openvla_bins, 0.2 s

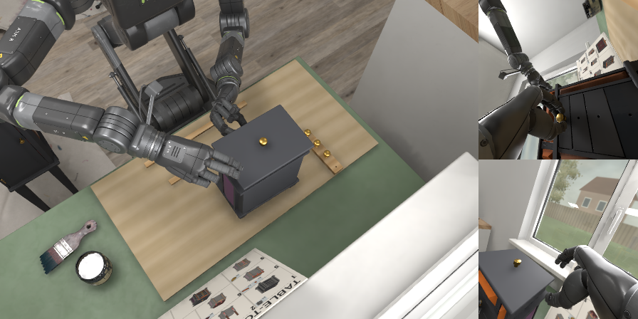R -34 15 877, 60 33 73, 71 20 -67, 60, tips 15 9 125, 24 84 125, 7 84 126, -10 40 66, -22 39 59. L 8 -63 1043, 62 70 -36, 71 -32 63, 13, tips 15 -32 125, 24 -60 126, 6 -60 126, -10 -40 65, -21 -39 60. Base. Camera 1887, 1 -43 -90

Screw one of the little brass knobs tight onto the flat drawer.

128 128 128 128 128 128 160 128 128 128 128 128 128 128 128 128 128 128 128 128 128 128 128 128 128 134 137 124 0 129 120 125 127 132 127 127 132 126 128 128 127 128 128 127 128 128 128
